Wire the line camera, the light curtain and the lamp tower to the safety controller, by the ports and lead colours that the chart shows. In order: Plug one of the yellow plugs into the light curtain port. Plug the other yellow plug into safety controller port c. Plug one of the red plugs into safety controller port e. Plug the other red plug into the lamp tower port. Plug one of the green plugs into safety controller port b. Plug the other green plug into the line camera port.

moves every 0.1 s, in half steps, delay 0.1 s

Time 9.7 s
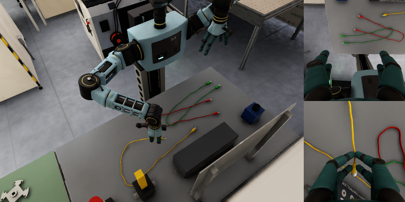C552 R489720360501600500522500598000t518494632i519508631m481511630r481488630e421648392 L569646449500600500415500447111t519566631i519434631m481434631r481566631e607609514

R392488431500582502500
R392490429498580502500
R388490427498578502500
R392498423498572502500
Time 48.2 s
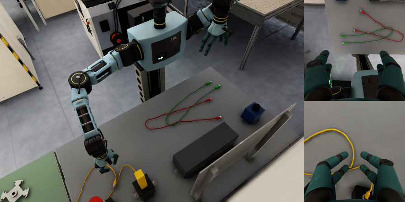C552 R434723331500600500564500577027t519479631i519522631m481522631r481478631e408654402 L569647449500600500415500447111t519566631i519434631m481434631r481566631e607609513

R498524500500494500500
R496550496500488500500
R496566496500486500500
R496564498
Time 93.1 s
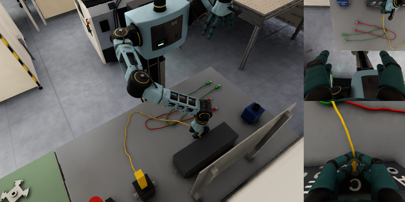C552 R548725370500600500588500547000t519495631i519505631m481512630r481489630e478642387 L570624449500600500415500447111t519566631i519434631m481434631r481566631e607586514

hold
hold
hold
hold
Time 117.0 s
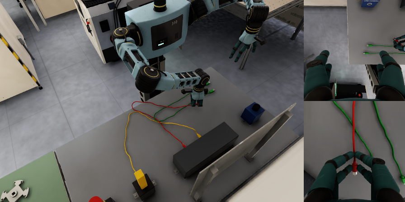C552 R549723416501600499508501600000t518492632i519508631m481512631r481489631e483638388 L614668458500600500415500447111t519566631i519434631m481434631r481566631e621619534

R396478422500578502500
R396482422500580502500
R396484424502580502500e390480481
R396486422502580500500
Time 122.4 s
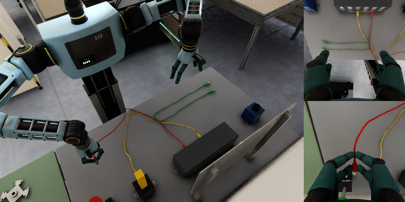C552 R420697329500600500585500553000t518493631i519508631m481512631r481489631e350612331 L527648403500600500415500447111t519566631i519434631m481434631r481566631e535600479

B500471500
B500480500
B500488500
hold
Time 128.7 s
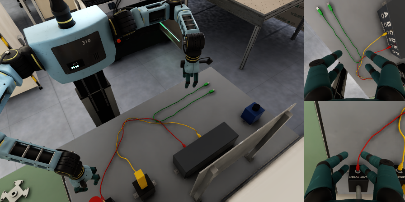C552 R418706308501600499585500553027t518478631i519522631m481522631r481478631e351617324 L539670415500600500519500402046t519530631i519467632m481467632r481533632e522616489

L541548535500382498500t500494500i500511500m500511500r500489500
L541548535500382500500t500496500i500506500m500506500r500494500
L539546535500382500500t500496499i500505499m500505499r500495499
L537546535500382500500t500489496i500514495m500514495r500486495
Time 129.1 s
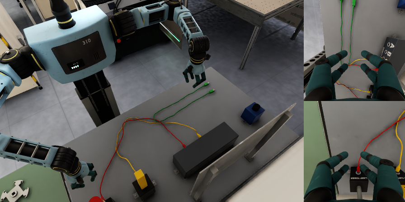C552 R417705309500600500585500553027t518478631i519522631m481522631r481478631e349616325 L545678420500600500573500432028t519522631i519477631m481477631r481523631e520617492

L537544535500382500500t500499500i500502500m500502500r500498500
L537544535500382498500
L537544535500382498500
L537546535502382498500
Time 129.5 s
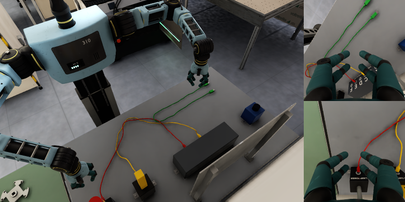C552 R417705309500600500585500553027t518478631i519522631m481522631r481478631e349616325 L551685425500600500599500488023t519520631i519480631m481480631r481520631e519618494

L537546535500382500500t500501500
L539546535500380500500i500499500m500499500r500501500
L539546535500380500500
L539546537500382498500
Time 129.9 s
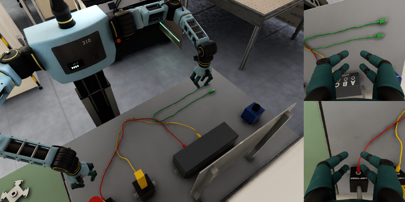C552 R417705309500600500585500553027t518478631i519522631m481522631r481478631e349616325 L557692430499600500587501549025t519521631i519479631m481479631r481521631e519618494

L539548537500382498500
L541548539500384498500
L543550539500384498500
L545552539500386500500
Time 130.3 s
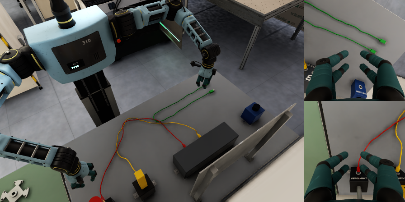C552 R417705309500600500585500553027t518478631i519522631m481522631r481478631e349616325 L564700436500600500542500591026t519521631i519479631m481479631r481521631e520617492

L545556541500386500500
L547558543500388498500
L549564545500392498500
L549572545500400498500
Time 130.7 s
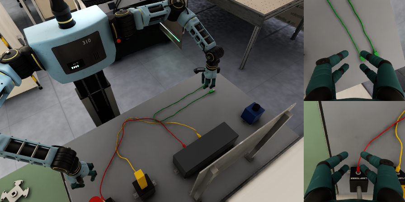C552 R417705309500600500585500553027t518478631i519522631m481522631r481478631e349616325 L571708441499600500490500599026t519521631i519479631m481479631r481521631e522616489

L541576537500424498500e523514441
L531574529500450498500
L516554518
hold
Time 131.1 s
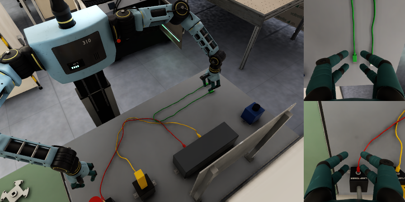C552 R417705309500600500585500553027t518478631i519522631m481522631r481478631e349616325 L577721447499600500451500587026t519521631i519479631m481479631r481521631e527618479

hold
L498502502
L498500502500500498500
hold
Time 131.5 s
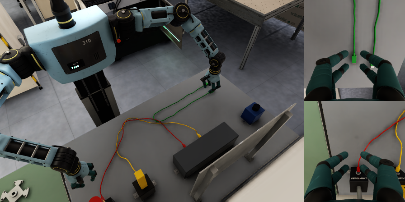C552 R417705309500600500585500553027t518478631i519522631m481522631r481478631e349616325 L578723447500600500450500586026t519521631i519479631m481479631r481521631e527619478

L498498500
hold
L496502500
L498524500500502500500
L498550500
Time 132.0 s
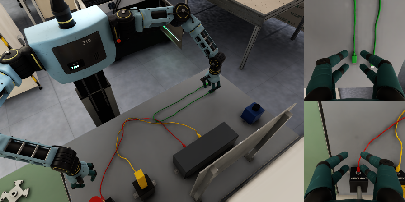C552 R417705309500600500585500553027t518478631i519522631m481522631r481478631e349616325 L578724447500600500450500586026t519521631i519479631m481479631r481521631e527619478

L500564500500504500500
L498564500
L498544500
L496524502
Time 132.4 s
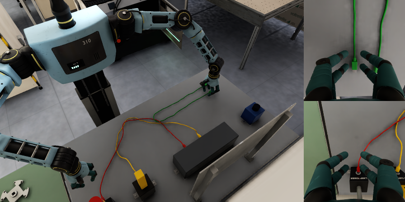C552 R417705309500600500585500553027t518478631i519522631m481522631r481478631e349616325 L578733447500600500451500587026t519521631i519479631m481479631r481521631e529624471

hold
hold
hold
hold
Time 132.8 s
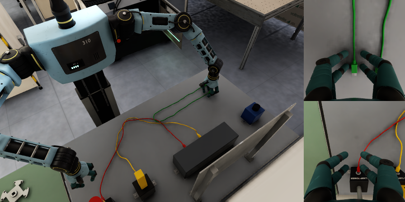C552 R417705309500600500585500553027t518478631i519522631m481522631r481478631e349616325 L578734447500600500451500587026t519521631i519479631m481479631r481521631e529625470

L498502500t500495500i500506500m500505500r500495500
hold
L498504500t500495500m500505500
Lt500495500i500506500m500505500r500495500
Lt500495500i500506500m500505500r500495500
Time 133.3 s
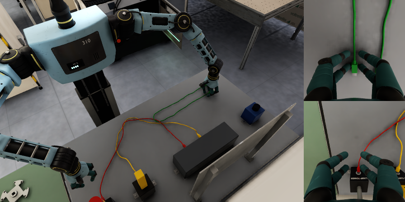C552 R417705309500600500585500553027t518478631i519522631m481522631r481478631e349616325 L578734447500600500451500587016t519516631i519484631m481483631r481517631e529625470

Lt500495500m500505500r500495500
Lt500495500i500506500m500505500r500495500
L498504502t500495500i500506500m500501500r500500499
Lt500495500i500506500r500500499
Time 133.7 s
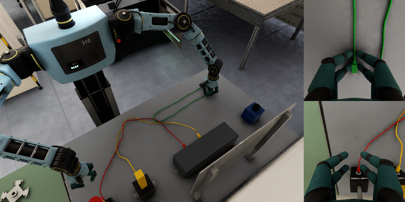C552 R416705309500600500585500553027t518478631i519522631m481522631r481478631e349616325 L578734447501600500451500587003t519510631i519490631m481486632r481515632e529625470

Lt500495500i500506500
Lt500495500i500506500
Lt500494499i500507499r500500501
L498506502502500500500t500495499i500508499
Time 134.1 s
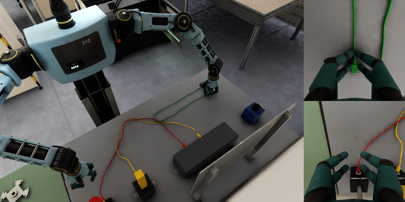C552 R417705309500600500585500553027t518478631i519522631m481522631r481478631e349616325 L578734447500600499451501587000t519508632i519491633m481486632r481516631e529625470

L498506502t500490495i500515493m500513495r500489496
Lt500482490i500526485m500525488r500476489
Lt500476485i500534476m500533480r500468481
Li500534477m500531481r500469482
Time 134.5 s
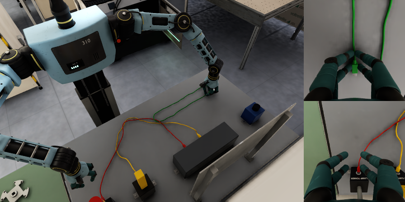C552 R417705309500600500585500553027t518478631i519522631m481522631r481478631e349617325 L578734447500600500451500587000t519507632i519493632m481489631r481514631e529625470

hold
L498500502i500533478
L496482500
L492460494500506500500
L479438470500522500500
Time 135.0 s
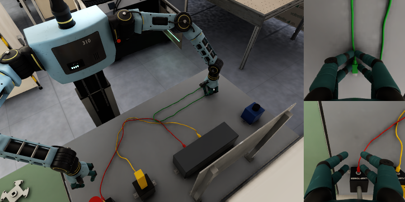C552 R417705309500600500585500553027t518478631i519522631m481522631r481478631e349617325 L578733447500600500451500587000t519507632i519493632m481489631r481514631e529625470

L465428441500542500500
L450438415500560500500
L444454399500574500500
L439470393500584500500
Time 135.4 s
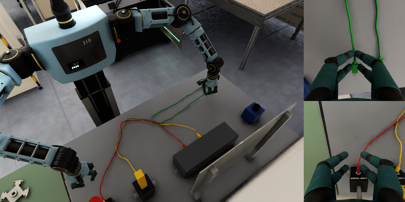C552 R417705309500600500585500553027t518478631i519522631m481522631r481478631e349616325 L572723436500600500476500597000t519507632i519493632m481489631r481514631e528619475

L441478393500588500500
L441484395500592500500
L442484397500592500500
L440484397500594500500
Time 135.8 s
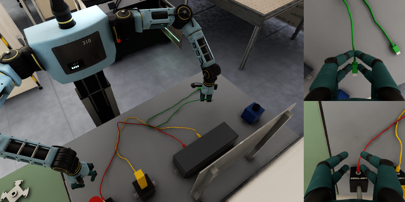C552 R417705309500600500585500553027t518478631i519522631m481522631r481478631e349616325 L564721420500600501523499597000t519507632i519493632m481489631r481514631e529618471

L439484395500592502500
L439486393500590502500
L441492389498586502500
L449508387498580500500
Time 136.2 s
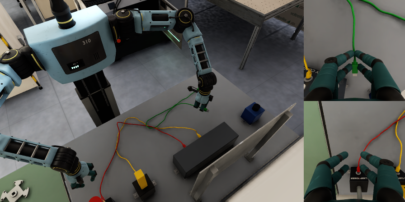C552 R417705309500600500585500553027t518478631i519522631m481522631r481478631e349616325 L555719404500600501566500575000t519507632i519493632m481489631r481514631e531619461

L463524387498570500500
L488532398498548500500
L508532416
L515524446
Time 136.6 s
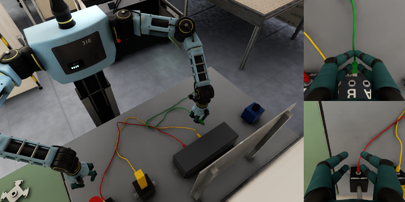C552 R417705309500600500585500553027t518478631i519522631m481522631r481478631e349616325 L552723387499600500586500551000t519507632i519493632m481489631r481514631e530623446

L511512470
R498498504
hold
L500498502500500498500
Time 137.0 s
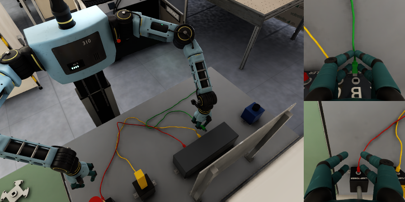C552 R417705309500600500585500553027t518478631i519522631m481522631r481478631e349616325 L553724383499600500586501550000t519507632i519493632m481489631r481514631e529625442

hold
hold
L502498496500498498500
L506498490500496498500
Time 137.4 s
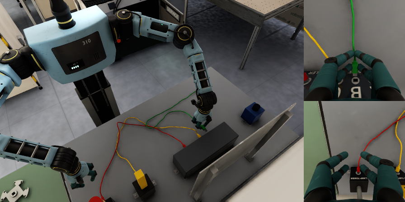C552 R417705309500600500585500553027t518478631i519522631m481522631r481478631e349616325 L553724383500600500587500550000t519507632i519493632m481489631r481514631e529625442

L510498486
L510498482
L512498482
L510498482
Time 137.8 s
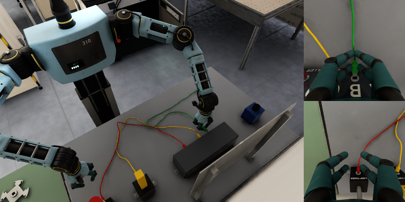C552 R417705309500600500585500553027t518478631i519522631m481522631r481478631e349616325 L555724380500600500586499552000t519507632i519493632m481489631r481514631e528627439

L510498482500500500500
L510498482
L510498482
L512498482
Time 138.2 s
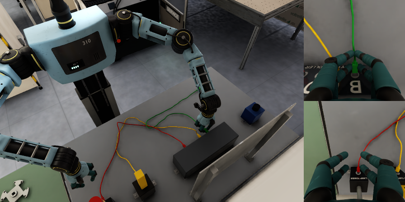C552 R417705309500600500585500553027t518478631i519522631m481522631r481478631e349616325 L557725378500600501586500552000t519507632i519493632m481489631r481514631e527628435

L512498480
L512498480
hold
L510498484
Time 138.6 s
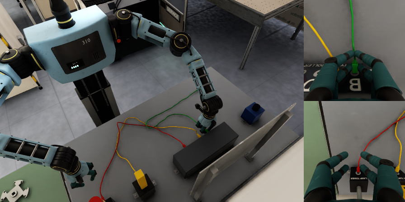C552 R416705310500600500585500553027t518478631i519522631m481522631r481478631e349616325 L558724376500600501586500552000t519507632i519493632m481489631r481514631e525630432

hold
hold
hold
hold
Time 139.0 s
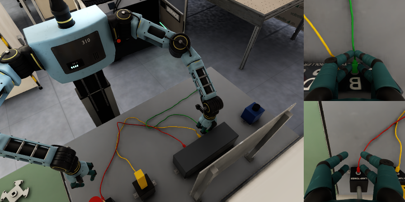C552 R416705310500600500585500553027t518478631i519522631m481522631r481478631e349616325 L558725376500600501586499552000t519507632i519493632m481489631r481514631e524630431

L500498498
L496498506
hold
L496498506
hold
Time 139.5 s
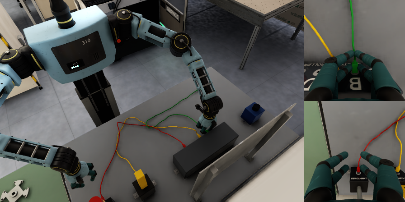C552 R417705309500600500585500553027t518478631i519522631m481522631r481478631e349616325 L558725376500600501586499552000t519507632i519493632m481489631r481514631e526629433

hold
hold
hold
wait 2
Le498516502
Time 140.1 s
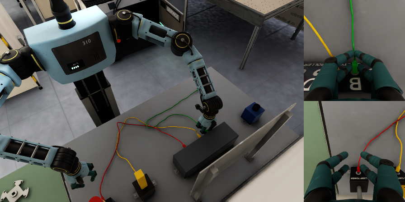C552 R417705309500600500585500553027t518478631i519522631m481522631r481478631e349616325 L558725376500600500586500552000t519507632i519493632m481489631r481514631e526629433

Le496530510
Le492542518
Le490550518
L498498504e486552518
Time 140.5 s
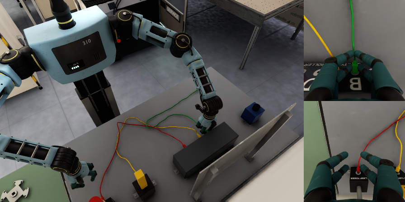C552 R417705309500600500585500553027t518478631i519522631m481522631r481478631e349616325 L558725376500600500586500551000t519507632i519493632m481489631r481514631e525634436

Le482554514
Le480554512
Le476554509
Le474554505
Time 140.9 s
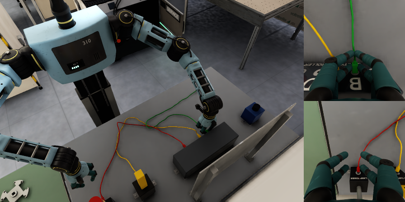C552 R417705309500600500585500553027t518478631i519522631m481522631r481478631e349616325 L558725376500600500586500552000t519507632i519493632m481489631r481514631e524639438

Le470554501
Le466554495
Le464554491
Le460552487
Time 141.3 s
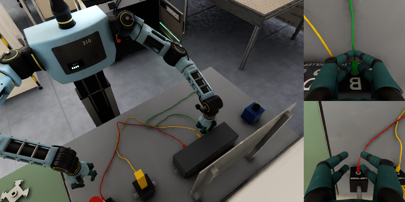C552 R417705309500600500585500553027t518478631i519522631m481522631r481478631e349616325 L558725376500600500586500551000t519507632i519493632m481489631r481514631e518650439

Le458548481
L498500502t500481489i500528482m500526485r500473485e463538479
Lt500495496i500511493m500511494r500487494e474522481
L500500500t500510499i500492498m500495499r500502499
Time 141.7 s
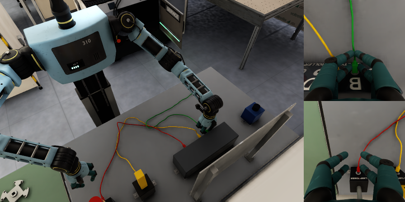C552 R417705309500600500585500553027t518478631i519522631m481522631r481478631e349616325 L558725376500600500586500552000t519507632i519493632m481489631r481514631e513656437

Lt500514499i500486499m500490500r500507500
L496484508500498500500t500515500i500484500m500489500r500508500
L491462524500494500500t500509501i500489501m500491501r500507501
L489448554500478500500t500503501i500495501m500496501r500503501
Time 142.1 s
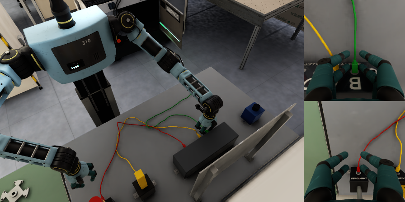C552 R417705309500600500585500553027t518478631i519522631m481522631r481478631e349616325 L558723377500600500585500553026t519522631i519479631m481479631r481521631e512657438

L490450588500460500500i500499500m500500501
L495462616500440500500t500499500m500501500
L499478630500426500500r500499500
L501488632500416500500
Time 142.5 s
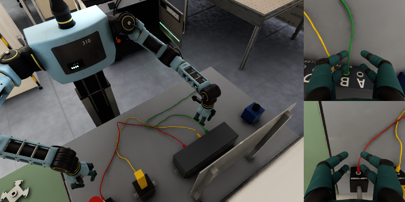C552 R417705309500600500585500553027t518478631i519522631m481522631r481478631e349616325 L557717391501600500569500573027t519522631i519478631m481478631r481522632e513659455

L501496628500410502500e476514599
L501498626500406502500e468514591
L501500624500404502500
L501500624502404500500
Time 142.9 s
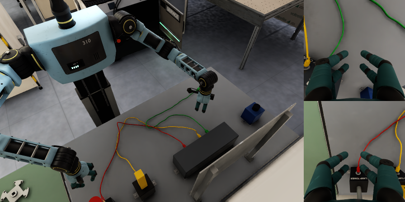C552 R417705309500600500585500553027t518478631i519522631m481522631r481478631e349616325 L558716410500600499527501596027t519522631i519478631m481479631r481521632e509661470

L501500624502404500500
L503500626502406500500
L503500630502408500500
L503502634502414500500
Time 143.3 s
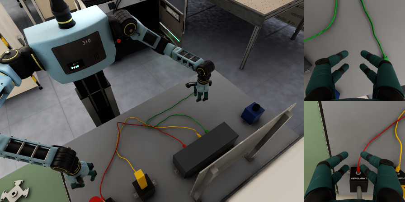C552 R417705309500600500585500553027t518478631i519522631m481522631r481478631e349616325 L558716427500600500484501599027t519522631i519478631m481479631r481521632e503662479

L501508638502420500500
L501522626502436500500e447512537
L500538602502456500500
L500540568502474500500
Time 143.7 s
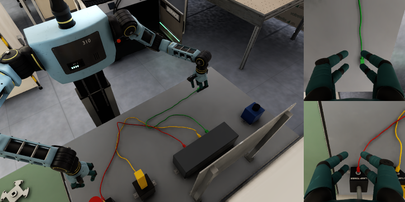C552 R417705310500600500585500553027t518478631i519522631m481522631r481478631e349617325 L559719448500600500444500583027t519522631i519478631m481479631r481521632e493664489

L499530536
hold
hold
hold
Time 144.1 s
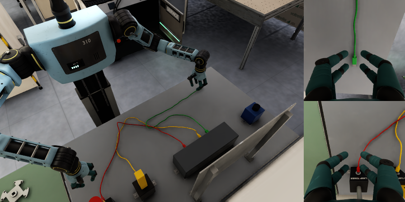C552 R417705309500600500585500553027t518478631i519522631m481522631r481478631e349617325 L559723453500600500440500580027t519522631i519478631m481479631r481521632e491665489

hold
L498504502
L504526506498502500500
L510552510
L510566510
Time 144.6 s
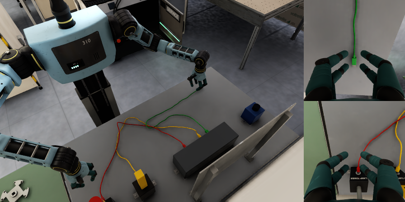C552 R417705309500600500585500553027t518478631i519522631m481522631r481478631e349617325 L559725453500600500440500580027t519522631i519478631m481479631r481521632e491665489

L506564508
L502544504
hold
L498508502
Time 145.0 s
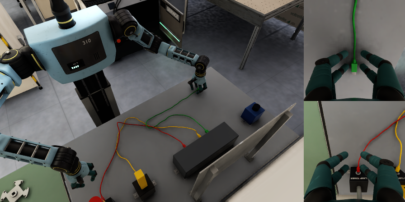C552 R417705309500600500585500553027t518478631i519522631m481522631r481478631e349617325 L561734454500600500440500580027t519522631i519478631m481479631r481521632e492666487

hold
hold
hold
Lt500495500i500504500m500505500r500495500
L498504500
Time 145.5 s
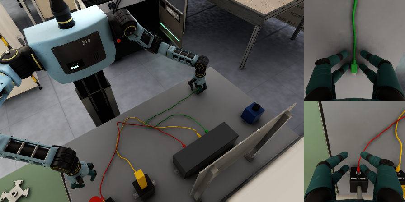C552 R417705309500600500585500553027t518478631i519522631m481522631r481478631e349617325 L560734454500600500440500580026t519521631i519478631m481479631r481521631e492666486

Lt500495500i500504500r500495500
Lt500495500i500504500m500505500r500495500
Lt500495500i500504500m500505500r500495500
Lt500495500i500504500m500505500r500495500
